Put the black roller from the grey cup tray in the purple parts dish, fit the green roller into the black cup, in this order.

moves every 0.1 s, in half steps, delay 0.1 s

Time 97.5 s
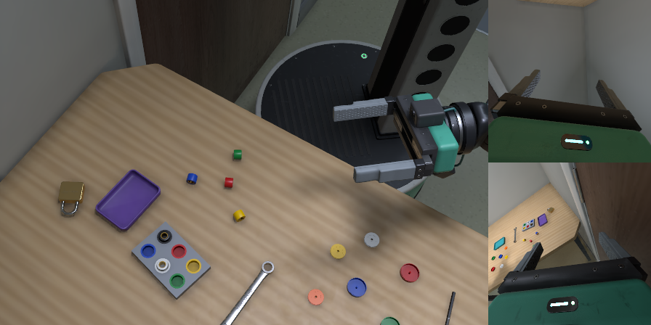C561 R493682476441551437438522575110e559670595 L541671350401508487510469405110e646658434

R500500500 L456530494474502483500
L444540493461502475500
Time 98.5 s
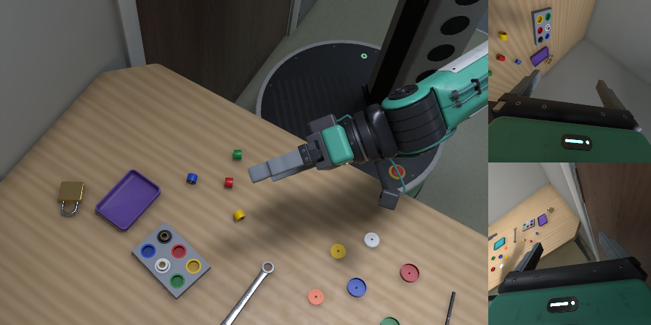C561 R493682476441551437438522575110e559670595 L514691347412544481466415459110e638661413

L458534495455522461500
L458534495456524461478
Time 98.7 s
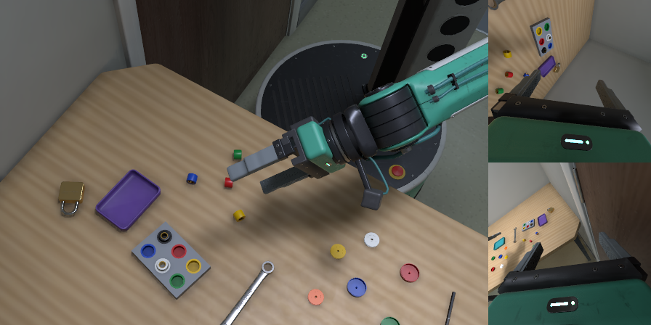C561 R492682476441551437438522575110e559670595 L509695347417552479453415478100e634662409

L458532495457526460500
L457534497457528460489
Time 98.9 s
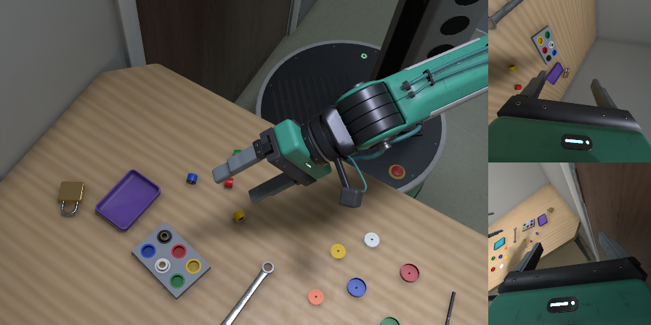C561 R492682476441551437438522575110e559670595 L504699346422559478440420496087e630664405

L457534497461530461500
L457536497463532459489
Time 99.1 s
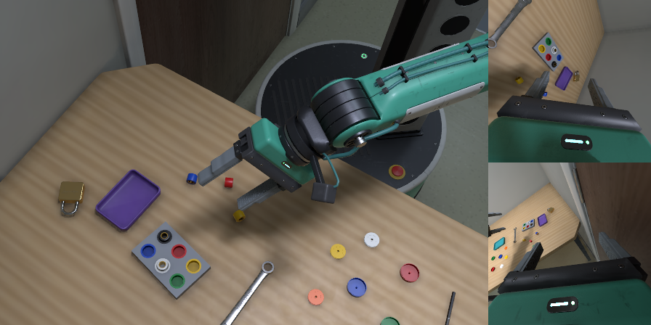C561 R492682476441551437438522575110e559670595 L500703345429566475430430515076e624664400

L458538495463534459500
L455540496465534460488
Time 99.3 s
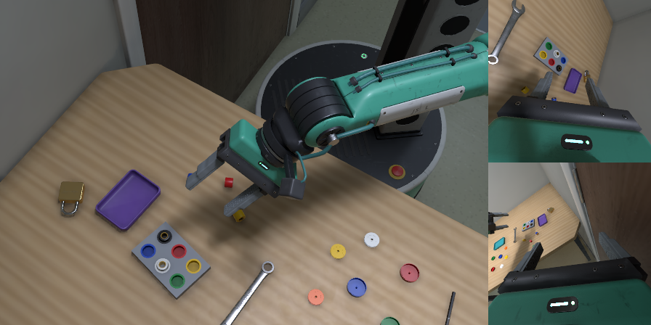C561 R493682476441551437438522575110e559670595 L495707345436572474424444533065e619664394

L453542496468536458500
L451544497472536459489
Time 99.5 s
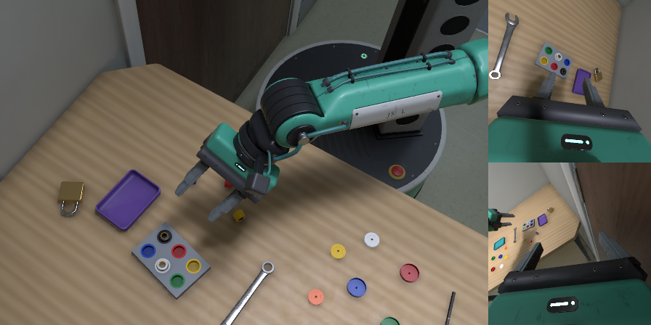C561 R493682476441551437438522575110e559670595 L490712344443577472422460549053e612663388

L453548498475536462500
L455550498478532465489
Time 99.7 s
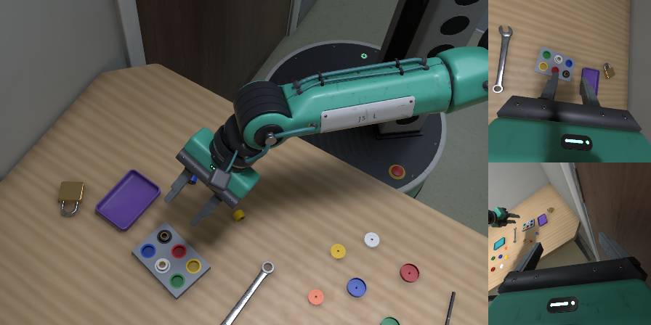C561 R492682476441551437438522575110e559670595 L485717344451582470425478563042e604662382

L461548498482526473500
L468544498487520478500
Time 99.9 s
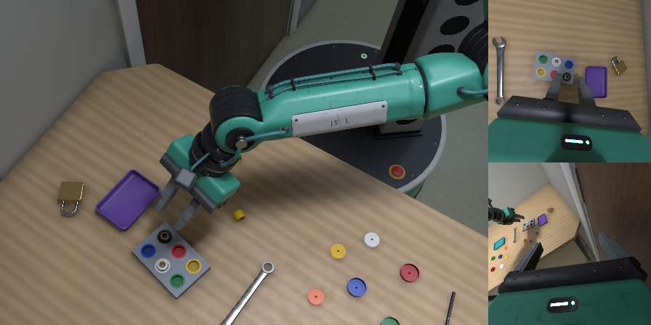C561 R492682476441551437438522575110e559670595 L481722343457585469431492572031e596661378

L479540501493512488500
L489532503499506496500
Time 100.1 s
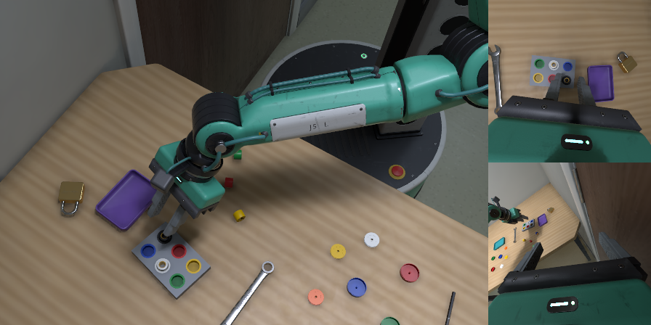C561 R492682476441551437438522575110e559670595 L477727343461586468435499576031e589661377

L497520503
L499506502500500500500
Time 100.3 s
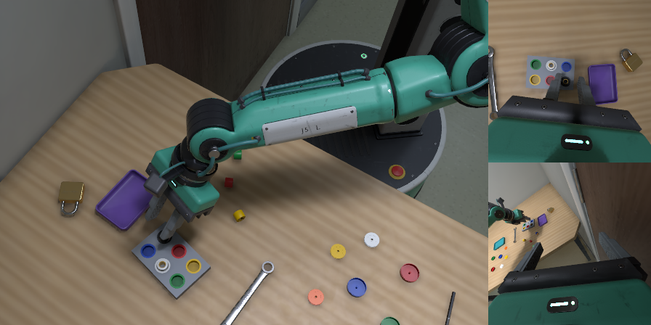C561 R492682476441551437438522575110e559670595 L476731343461587468437500577031e587661378

hold
hold
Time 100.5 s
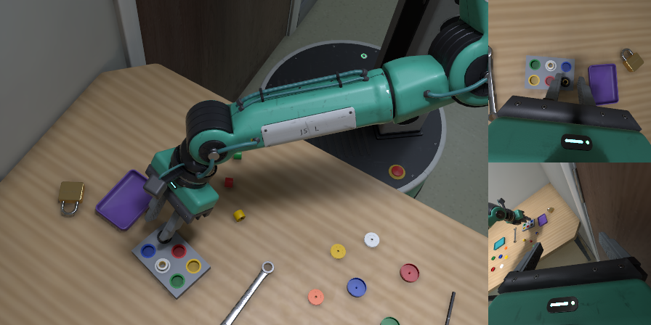C561 R493682476441551437438522575110e559670595 L476731343461587468437500577031e586661378

hold
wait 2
L503494503
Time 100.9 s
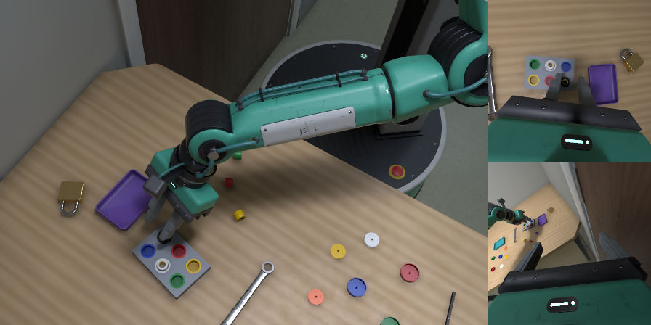C561 R492682476441551437438522575110e559670595 L476731343462587468436500577031e586661378

hold
hold
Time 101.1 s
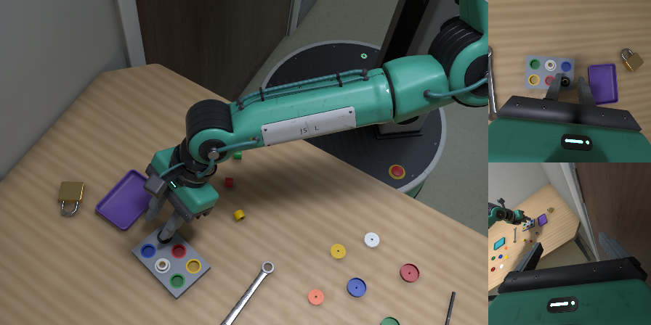C561 R492682476441551437438522575110e559670595 L476731343461587468436500577031e586661378

hold
L505514497
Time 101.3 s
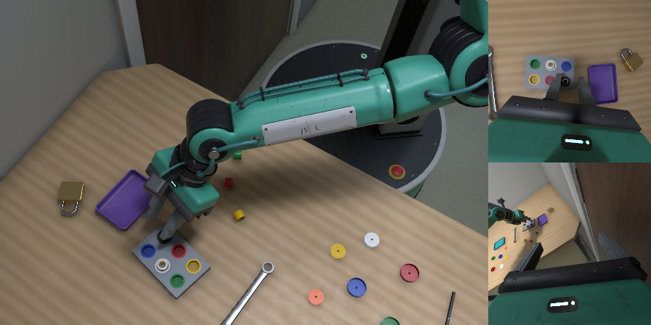C561 R493682476441551437438522575110e559670595 L477731343462587468436500577031e586661378

L505530495
L505534497
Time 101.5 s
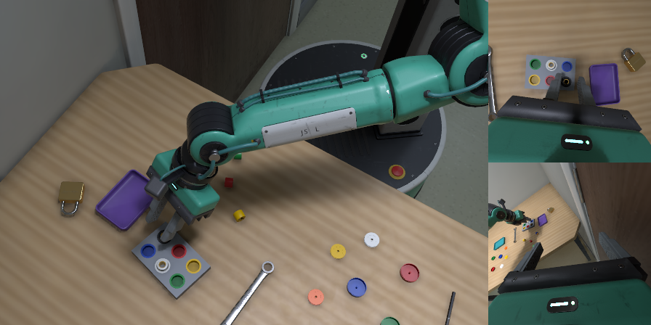C561 R493682476441551437438522575110e559670595 L477733342462587468436500577031e586661378

L504526499
L502518501
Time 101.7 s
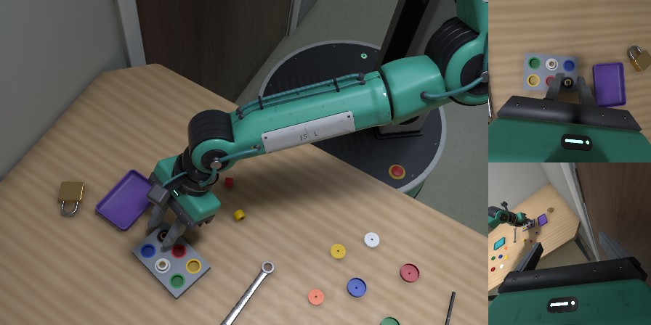C561 R492682476441551437438522575110e559670595 L477737342462587468436500577031e585662379

L501512502
hold
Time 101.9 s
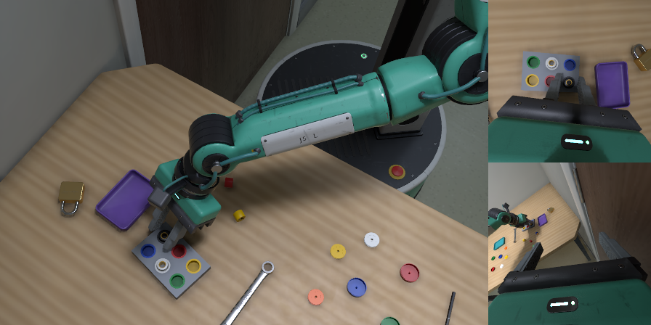C561 R492682476441551437438522575110e559670595 L477739342461587468436500577031e584662380

hold
hold
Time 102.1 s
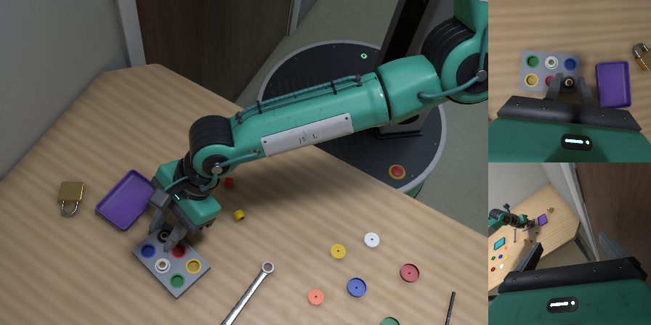C561 R493682476441551437438522575110e559670595 L477739342462587468436500577031e584663380

L502498501499500502469
hold
hold
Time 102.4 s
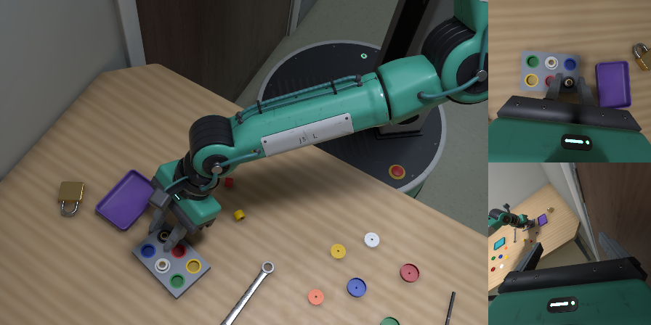C561 R493682476441551437438522575110e559670595 L477739342461586468436500577029e584663380

hold
hold
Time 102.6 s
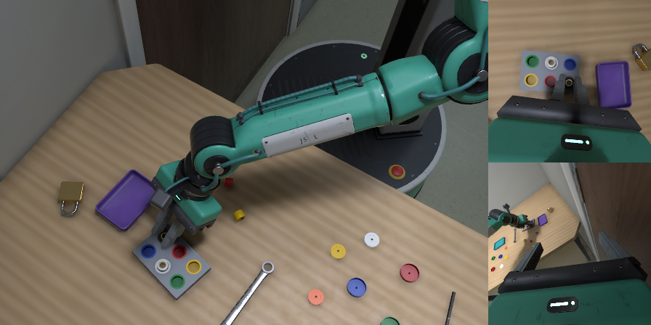C561 R493682476441551437438522575110e559670595 L477740342461586468436500577017e584663380

hold
L499476504
L494456509500502500500
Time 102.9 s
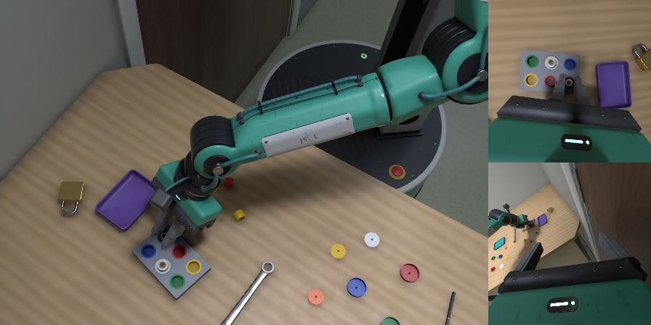C561 R493682476441551437438522575110e559670595 L477739342461586468436500577017e584663380

L472450526500510500500
L452462549501520498500
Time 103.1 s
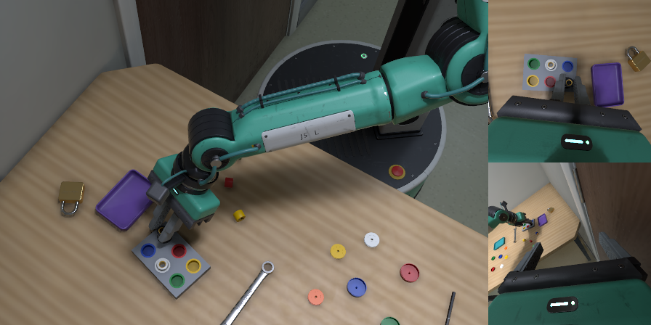C561 R493682476441551437438522575110e559670595 L476734343461586469437500578017e585662379

L438476560501526498500
L440492561500526500500
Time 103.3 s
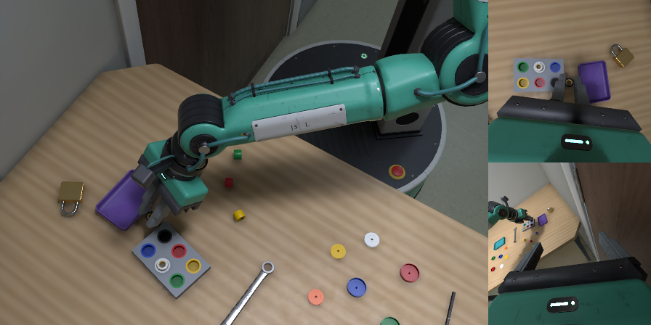C561 R493682476441551437438522575110e559670595 L470731349459587472444500583017e583662379

L449504553499522502500
L457510544499518502500
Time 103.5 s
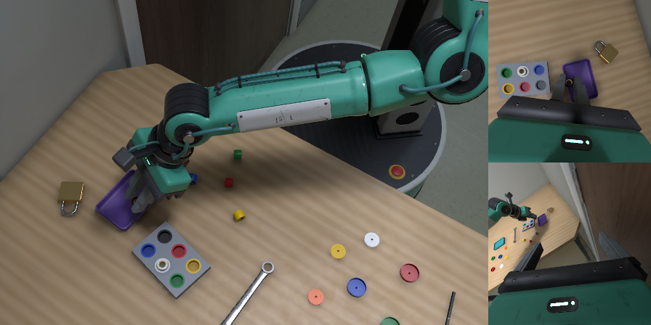C561 R492682476441551437438522575110e559670595 L464731355456587476452500588017e579662379

L471512530500512500500
L485514519500508500500
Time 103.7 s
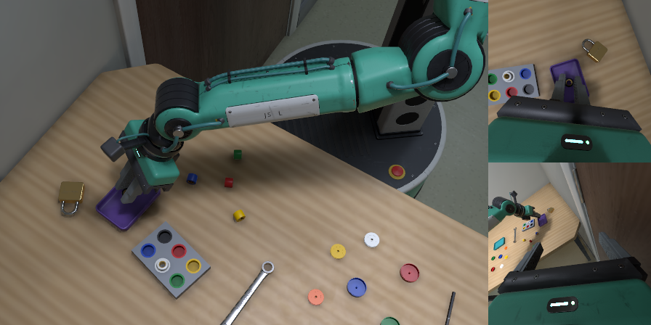C561 R492682476441551437438522575110e559670595 L460732359455587479457500590017e575662381

L493510511
hold
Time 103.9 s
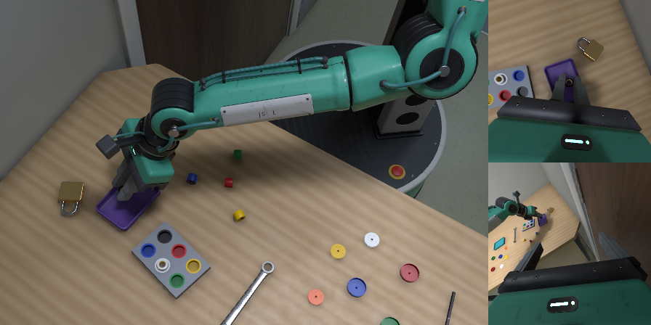C561 R492682476441551437438522575110e559670595 L459734360454587480459500591017e573662381

hold
hold
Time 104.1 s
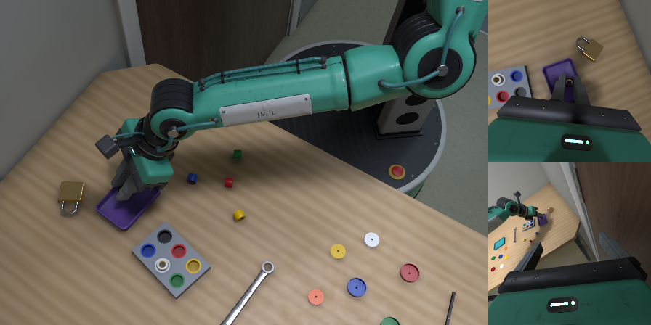C561 R493682476441551437438522575110e559670595 L459735360454587480459500591017e573663382

L504510501
L504522499499498502500
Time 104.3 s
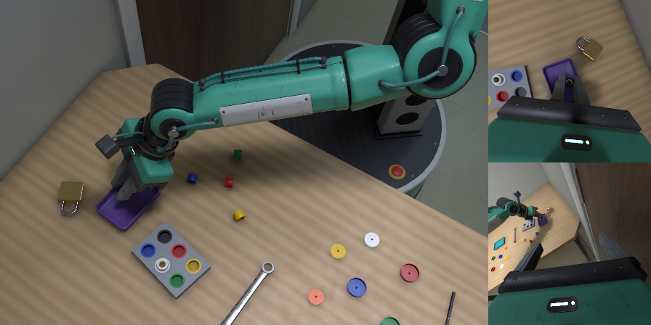C561 R493682476441551437438522575110e559670595 L459735360454587480459500591017e573663382

L502522501
L502514501500498500514
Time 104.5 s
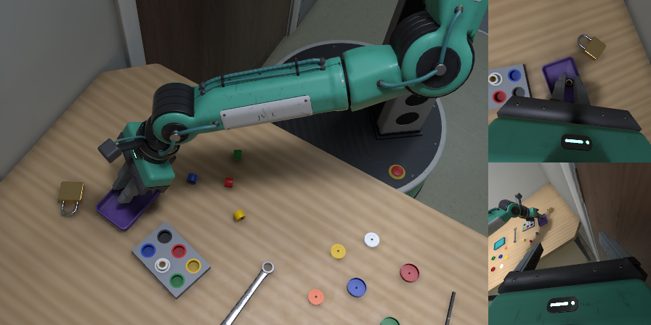C561 R493682476441551437438522575110e559670595 L459738360454586479458500591017e572663383

L501506502
hold
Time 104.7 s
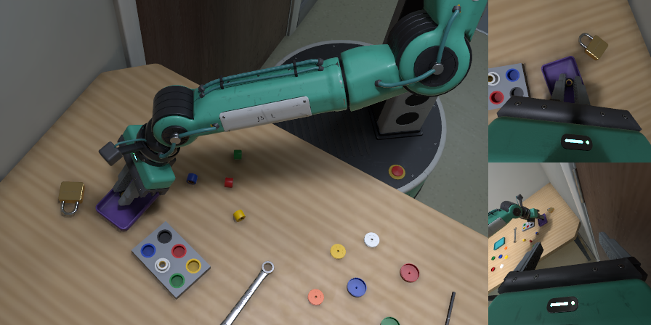C561 R492682476441551437438522575110e559670595 L459739360454586479458500591027e572663383

hold
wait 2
L509478505
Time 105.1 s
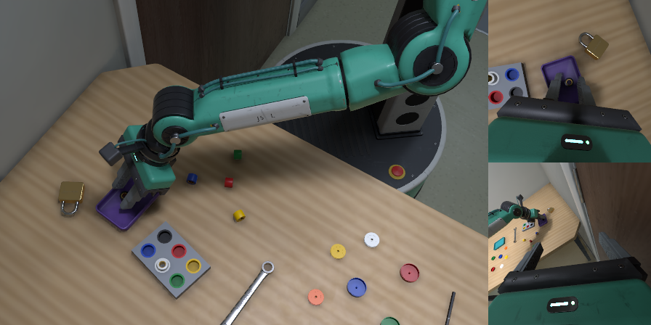C561 R493682476441551437438522575110e559670595 L459739360454586479458500591031e572663384

L522460512500502500500
L551460526498508499500
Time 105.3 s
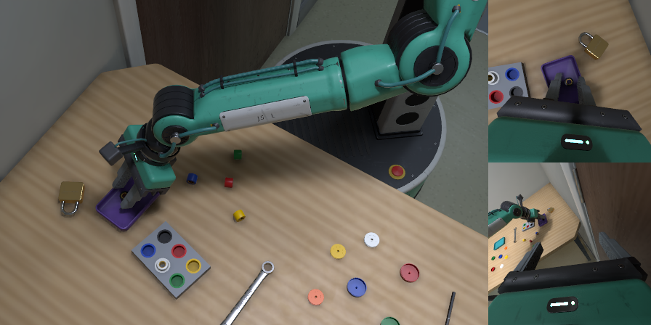C561 R492682476441551437438522575110e559670595 L459738360454586479458500591031e573663383

L580472540499516498500
L598484551501522498500e600478467
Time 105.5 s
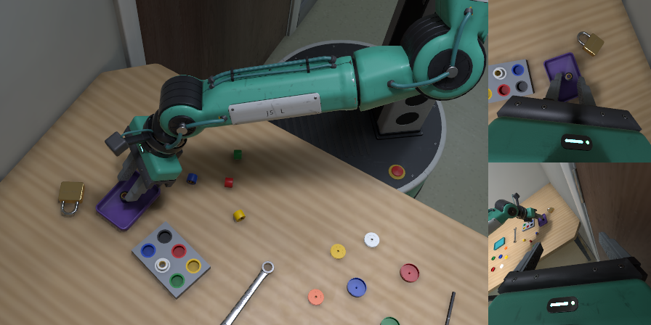C561 R492682476441551437438522575110e559670595 L464734362454586480460500592031e579663381

L601490554501526498500
L603498555501530498500
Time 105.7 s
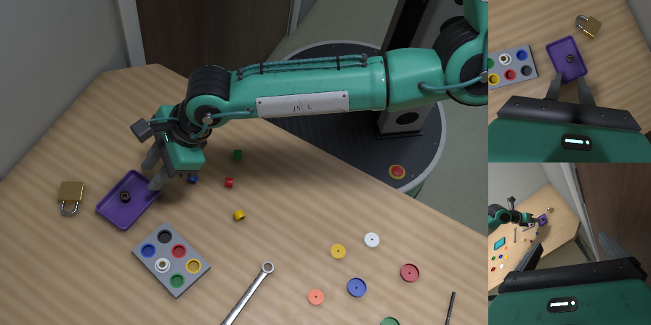C561 R493682476441551437438522575110e559670595 L474732367453587483467500594031e589661378

L603502555501532498500
L594504550500528500500
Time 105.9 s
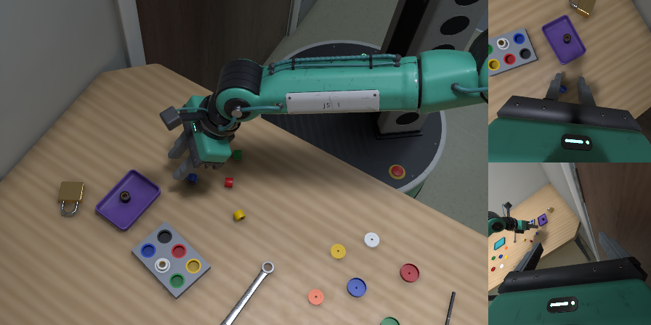C561 R493682476441551437438522575110e559670595 L485731373453587488477501597031e600657374

L585508547500524500500
L568510539500518500500
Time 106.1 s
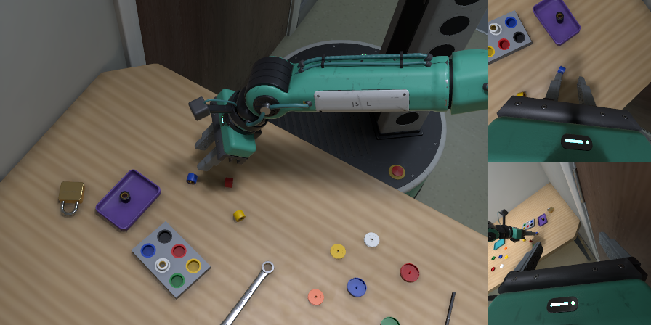C561 R493682476441551437438522575110e559670595 L495732378452587494488500599031e608653371

L558512532500512500500
L542512522500506500500
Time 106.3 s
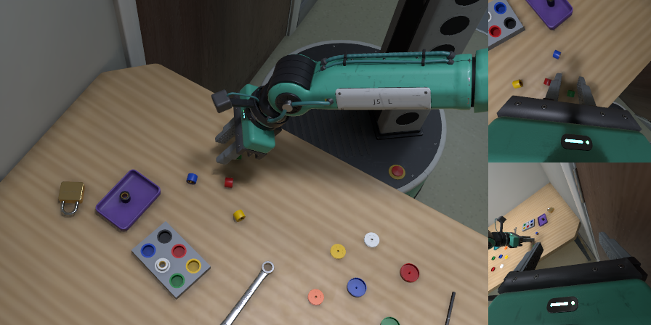C561 R493682476441551437438522575110e559670595 L503733382451587497495500600031e614650370

L529512516500504500500
L516508510
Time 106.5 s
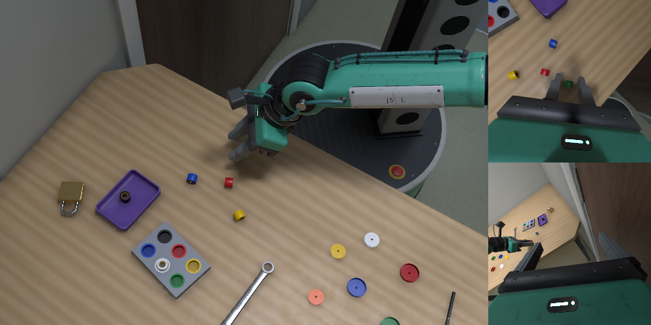C561 R493682476441551437438522575110e559670595 L507735384451587498497500600031e617649370

hold
hold
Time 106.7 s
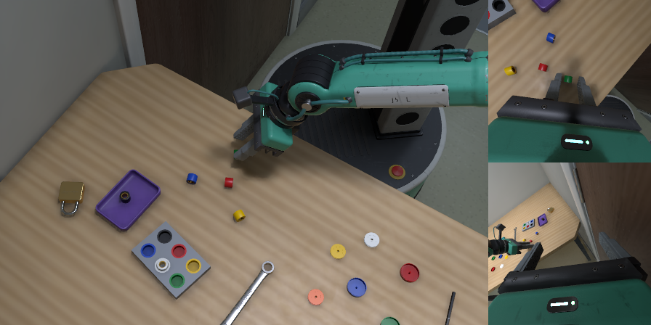C561 R493682476441551437438522575110e559670595 L509736385451587499498500600031e618649370

hold
hold
L506510500
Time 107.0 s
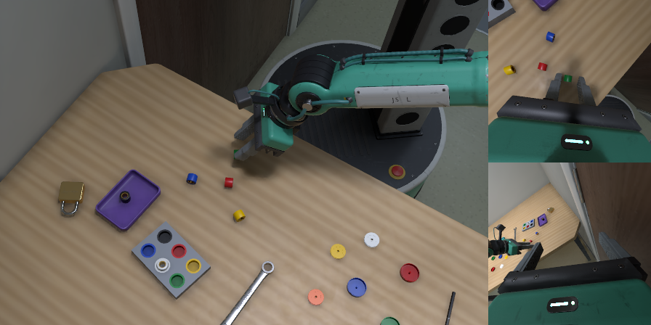C561 R492682476441551437438522575110e559670595 L509736385451587499498500600031e619649370

L511524499
L513528499
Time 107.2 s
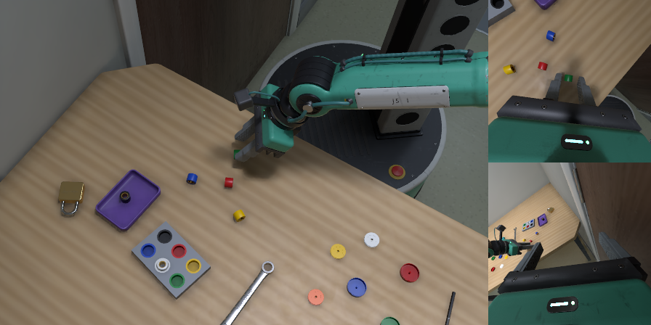C561 R493682476441551437438522575110e559670595 L510738384451587499498500600031e619649370

L508520500500502500500
L503514503
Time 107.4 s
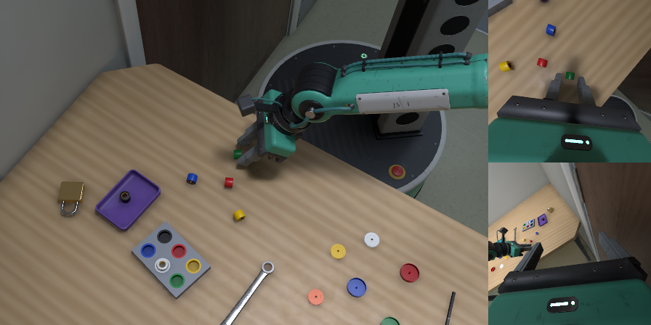C561 R493682476441551437438522575110e559670595 L511740384451587499498500600031e619650371

L501510502
L501504502
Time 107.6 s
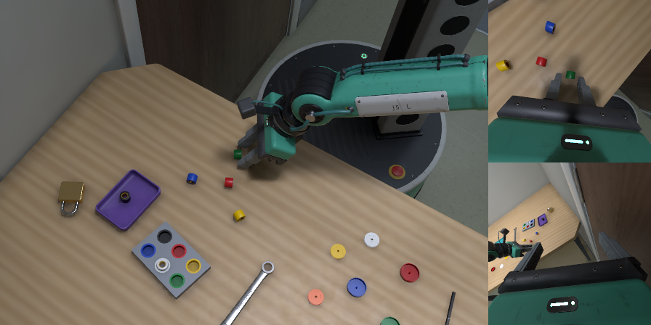C561 R493682476441551437438522575110e559670595 L511742384452587499499500600031e618650371

hold
hold
L501498502500500500469
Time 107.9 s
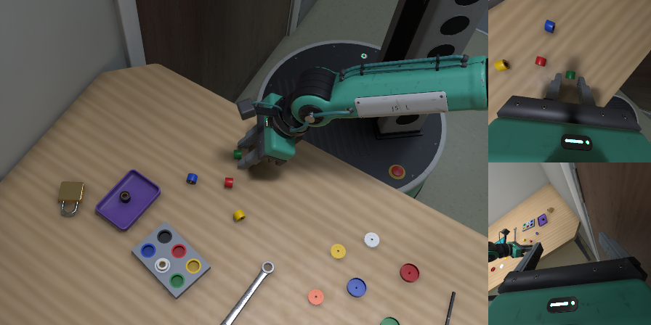C561 R492682476441551437438522575110e559670595 L511743384451587499499500600031e618650372

hold
hold
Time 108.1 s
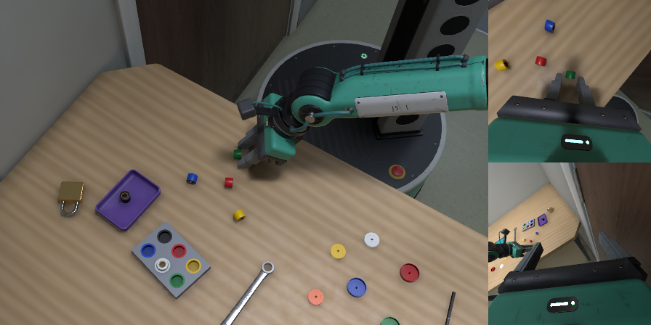C561 R493682476441551437438522575110e559670595 L511743384452587499499500600019e618650372

hold
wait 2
L499476498498500499500
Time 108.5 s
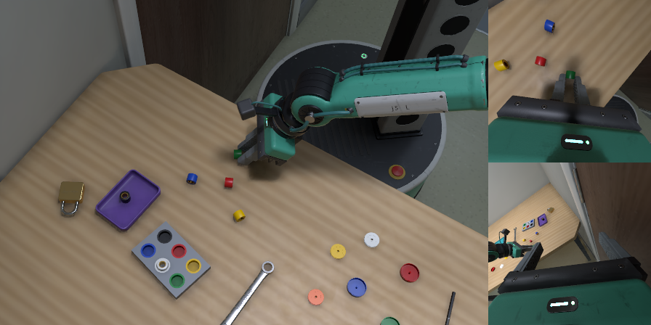C561 R493682476441551437438522575110e559670595 L511743384452587499499500600017e618650372

L494454492494504500500
L485446477476518496500
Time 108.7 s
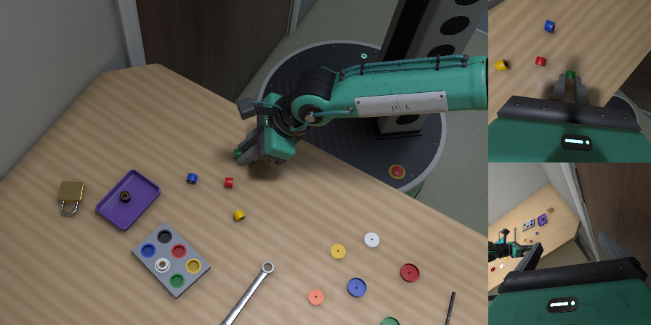C561 R493682476441551437438522575110e559670595 L511741384452588499499501600017e618650371

L476450467460532494500
L470458459451538489500
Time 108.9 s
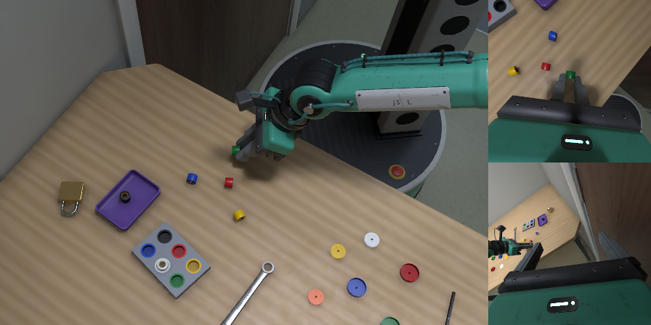C561 R493682476441551437438522575110e559670595 L510736382452588496504507600017e618647368

L470468459448540486500
L471478461446540484500
